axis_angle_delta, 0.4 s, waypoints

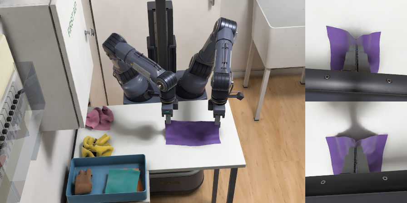R 475 -1 959, 0 1 -100, -99 11 0, 2. L 501 214 960, 0 -1 -100, 99 -12 0, 2. Base. Camera 1709 -53 2169, -75 -1 -66, 3 100 -5

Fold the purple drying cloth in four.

right position: 0.9 -1.5 4.1; rotation: -0.03 0.00 -1.00 10.3; gripper: 0.0
left position: 4.4 -2.2 4.1; rotation: 0.04 -0.03 -1.00 9.4; gripper: 0.0
base: 0.1 0.1 0.0
